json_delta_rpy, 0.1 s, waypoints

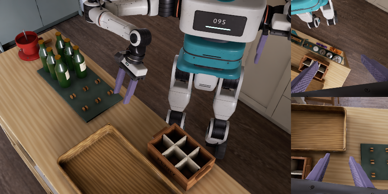R 468 -322 237, 29 -24 -93, -64 -77 -1, 58. L 389 207 460, 0 0 -100, 0 100 0, 128. Base. Camera 1216 -39 1140, -64 -16 -75, -24 97 0

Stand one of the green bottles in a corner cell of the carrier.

{"right": {"position": {"x": -45.1, "y": -92.7, "z": 0.0}, "rotation": {"roll": -0.2, "pitch": 0.3, "yaw": -0.1}}, "left": {"position": {"x": -0.2, "y": 0.8, "z": 0.1}, "rotation": {"roll": 0.1, "pitch": 0.0, "yaw": 0.0}}, "base": {"forward": 0.0, "left": 0.1, "turn_left": 0.0}}
